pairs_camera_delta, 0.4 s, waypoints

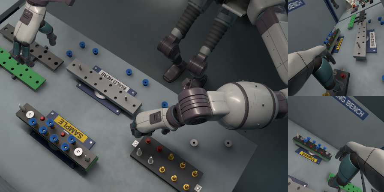R -341 -147 960, -2 45 89, -61 70 -37, 81, tips 22 7 153, 30 108 155, 6 109 154. L 19 122 992, -1 47 88, 100 -7 5, 52, tips 22 -7 153, 22 -104 155, 8 -55 93. Base. Camera 1058, 2 -45 -89

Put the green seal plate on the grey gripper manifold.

R: position x=-73 y=-9 z=+71 rotation rx=+0.0 ry=-0.2 rz=-0.5 grip=-4 thumb thumb_x=+0 thumb_y=+4 thumb_z=+0 index index_x=+0 index_y=-2 index_z=+0 middle middle_x=+0 middle_y=-4 middle_z=+0 | L: position x=+0 y=+1 z=+0 rotation rx=+0.1 ry=+0.1 rz=+0.0 grip=-23 thumb thumb_x=+0 thumb_y=-17 thumb_z=+0 index index_x=+1 index_y=+17 index_z=+0 middle middle_x=+0 middle_y=+0 middle_z=+0 | base forward=+0 left=+0 turn_left=+0.0
